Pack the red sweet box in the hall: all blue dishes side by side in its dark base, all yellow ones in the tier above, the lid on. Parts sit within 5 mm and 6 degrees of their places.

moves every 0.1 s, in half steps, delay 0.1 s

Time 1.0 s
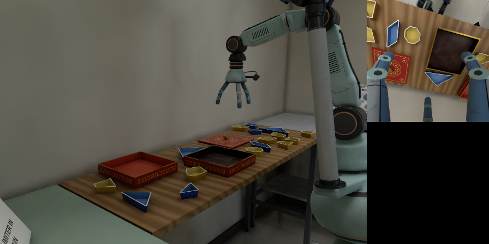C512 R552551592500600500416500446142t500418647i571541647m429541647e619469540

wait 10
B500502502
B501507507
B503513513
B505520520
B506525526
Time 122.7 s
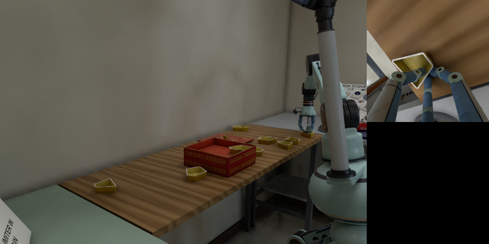C512 R678609692496599485521515597008t500487647i510506647m490506647e655510626

Rt500505500i495497500m505497500
Rt500499500i500499500m505497500
Rt500505497i494496496m506496496
Rt500514492i484490488m515490488
Rt500522487i476486481m522486481
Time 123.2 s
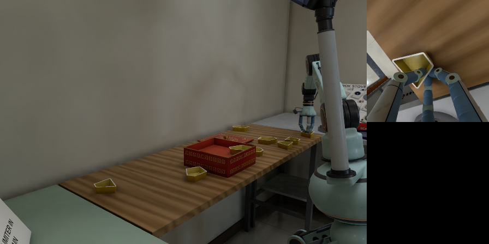C512 R678609692496599485521515597001t500489647i506504646m494504646e655510626

Rt500522486i475485479m523485480
R500496500t500521487i476485480
R499482498500498500500m523486480
R493464494
R476444481500492500500
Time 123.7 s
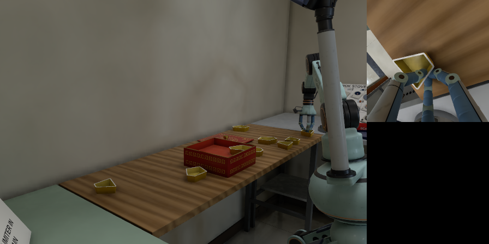C512 R678606692497599485520515597000t500491646i505504645m495504646e655509626

R456434465500486500500
R435436449498480499500
R420446437498476499500
R411460430498474501500
R408470428498474501500
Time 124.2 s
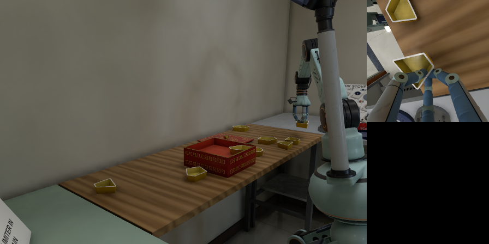C512 R659590678500599485502515599000t500491646i505504645m495504645e643489610

R406478427498472501500
R404482426498472501500
R404488426498472501500
R404492426499472502500
R406494427499472502500
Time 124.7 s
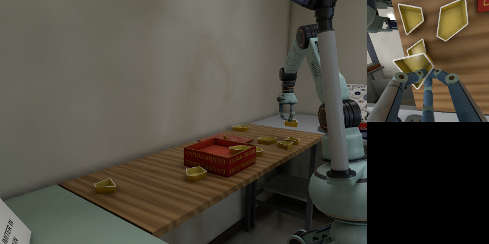C512 R633586658504599485475515596000t500491646i505504645m495504645e631477592

R406496425498472501500
R404498426498470501500m523486481
R404500426498470501500
R404500426498472501500
R406500427498472501500
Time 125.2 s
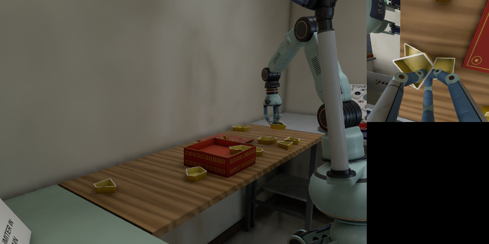C512 R609585640507599486453516587000t500491646i505504645m495504645e626473581

R402500424498472501500
R404500426498472501500
R404500426498472501500
R402500426497472503500
R402500426497472503500
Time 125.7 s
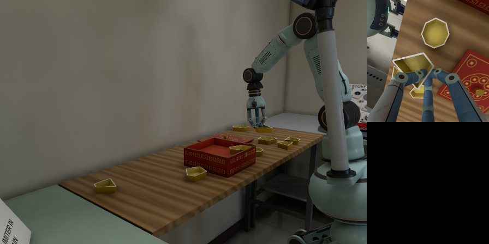C512 R580585617511599488429516569000t500491646i505504645m495504645e620471572

R404502426498472501500
R404502426498472501500
R402500426498472501500
R402500426498472501500
R405500429498472501500
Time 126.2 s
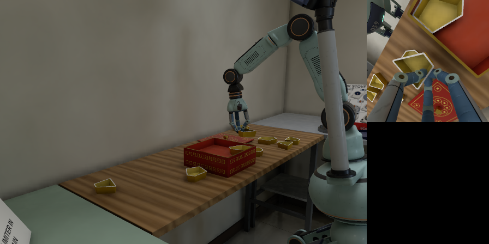C512 R554585597514599491414517547000t500491646i505504645m495504645e610474570

R417502438498476501500
R429502448499480502500
R450504462499486502500
R467506475498490501500
R485504488
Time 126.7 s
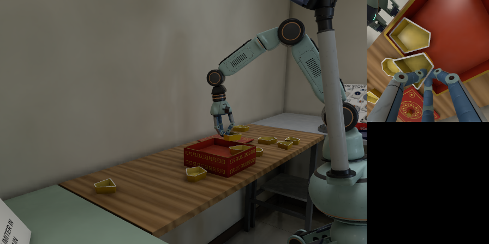C512 R538586585515599493407517532000t500491646i505504645m495504645e600479568

R495502497
hold
hold
R500502500
R499506502
R499512502498500499500
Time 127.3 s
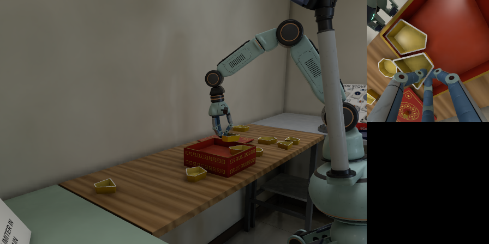C512 R537586584515599492406517531000t500491646i505504645m495504645e599479568

R500516500
R500520500
R500524500
R502528501
R504528499
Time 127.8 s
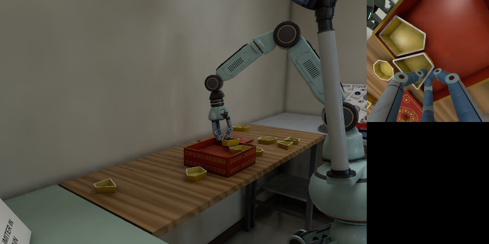C512 R537593584515598491407517531000t500491646i505504645m495504645e597481569

R506524500
R506520500
R504514501
R500508500
hold
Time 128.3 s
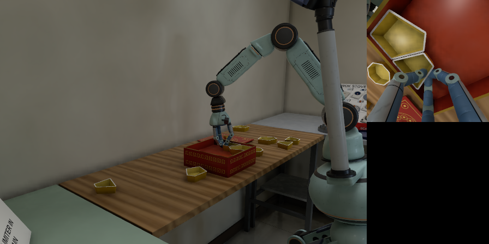C512 R538598584515598491407517531000t500491646i505504645m495504645e595482570

hold
hold
Rt500511495i487492492m512492492
Rt500500499i499500500m501500500
Rt500498500i502501500m498501500
Rt500496500i503502500m497502500
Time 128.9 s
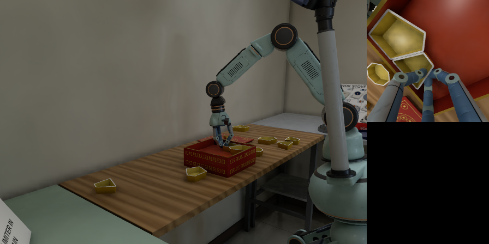C512 R538598584515598491407517531002t500489647i506505646m494505646e595482570

Rt500493500i507504500m492504500
Rt500492500i507503500
Rt500496500i506503500m493503500
hold
Rt500501500
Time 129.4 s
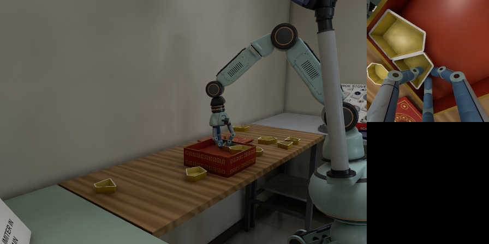C512 R538598584515598491407517531019t500481647i514509646m486509646e595482570

R498500501
R496494501i501500501
R498484501
R500472500
R502464501
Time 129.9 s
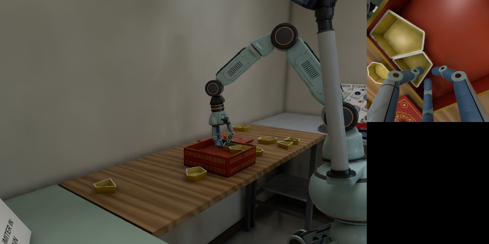C512 R537596584515598491407517531020t500482647i516509647m485509646e595482569

R515462512500510500500
R541466532500526500500
R569476552500542500500
R588490567500556500500
R596498574502562499500
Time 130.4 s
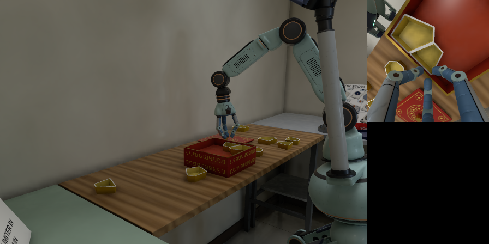C512 R548587593512599488417517552020t500482647i516509647m485509646e608475570

R600500575502564499500
R601500573501564498500
R603502573501564498500
R605502570502564499500
R604500567503562497500
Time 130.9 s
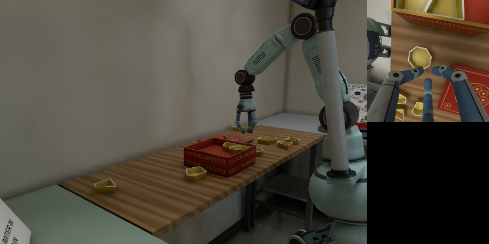C512 R576587613503599483462517591020t500482647i516509647m484509646e621471571

R603500563501562496500
R606502562501562496500
R608502562501562496500
R610504561501564496500
R609508556501564496500
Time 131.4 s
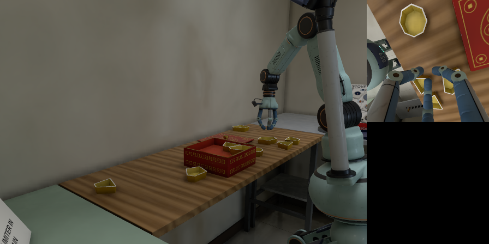C512 R606587630494599484521517596020t500482647i516509647m484509646e628470575

R610510554501562496500
R610512554501562496500
R608518552501562496500
R601526548501556496500
R587532540501548496500
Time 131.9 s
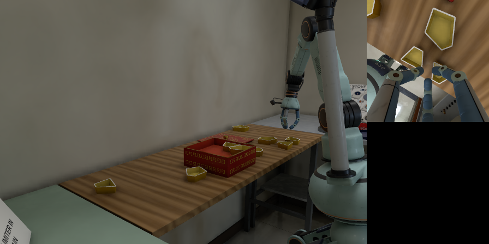C512 R636591644488599489572516567020t500482647i516509647m484509646e635473586

R561534529501534498500
R535534516501518498500
R516526509501508498500
hold
hold
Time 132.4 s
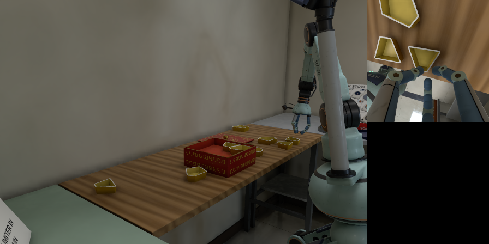C512 R648599650486599492586516549020t500482647i516509647m484509646e639477593

hold
R497504503
R496508507
R495512509502498501500
R495514511
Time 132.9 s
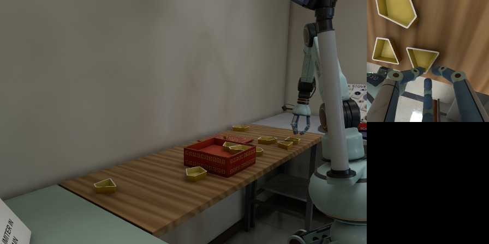C512 R647600651487599492585516550020t500482647i516509647m484509646e639478594

R498516508
R499520504
R499526502
R500530500
R500526500
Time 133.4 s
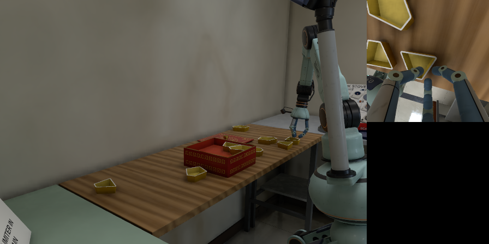C512 R647605652486599493585515550020t500482647i516509647m484509646e639481599

R500516500
R500506500
R500502500
Rt500505500i495497500m503498501
hold
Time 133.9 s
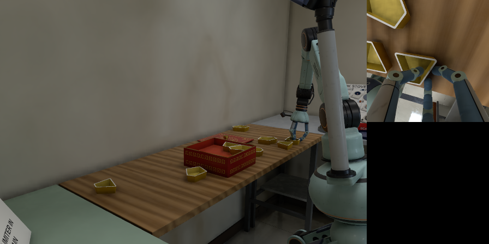C512 R647609652486599493585515550020t500482647i516509647m484509646e639481600

Rt500505500i495497499m504498500
Rt500505500i494497499m505497499
Rt500505500i495497500m505497500
Rt500505500
Rt500499500i500499500m504497500
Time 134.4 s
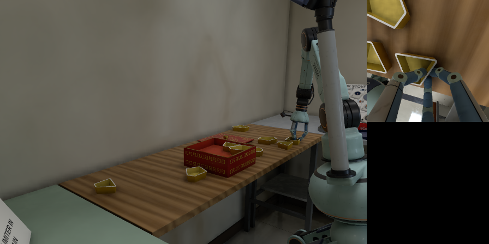C512 R647609652486599493585515550006t500489647i508506647m490506647e639481600

Rt500499499m505497499
Rt500503498i497497498m502498498
Rt500512495i487492493m511493493
Rt500520490i478487484m519488485
R500498500t500523486i474484479m525485479
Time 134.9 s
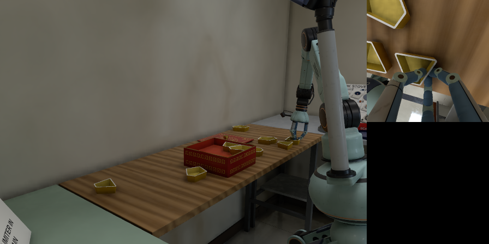C512 R647609652486599493585515550001t500490647i506504646m494504646e639481600

R496484499501498498500
R491464495501494498500m524485481
R473446486500482500500t500521487
R450434476500470500500
R424436465498454499500
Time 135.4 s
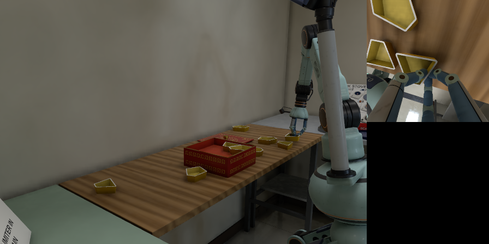C512 R643600650488599492580514559000t500491646i505504646m494504646e636476591

R407448454498442499500
R398462450498434501500
R394470447498432501500
R393478442499430502500
R394484438499430502500
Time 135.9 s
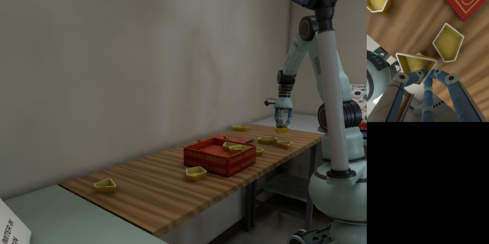C512 R616587637495599487535514593000t500491646i505504646m495504646e628471576

R399488438498430501500
R402492434498430501500
R405494431498430501500
R406496425498428501500
R411498422499430502500
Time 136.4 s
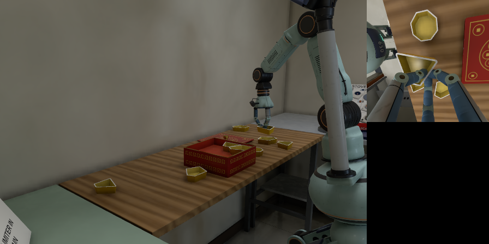C512 R589585619506599486469515594000t500491646i505504646m495504646e624469569

R414500419499430502500
R420500414498430501500
R421502408498430501500
R425502407498432501500
R429500402498430501500
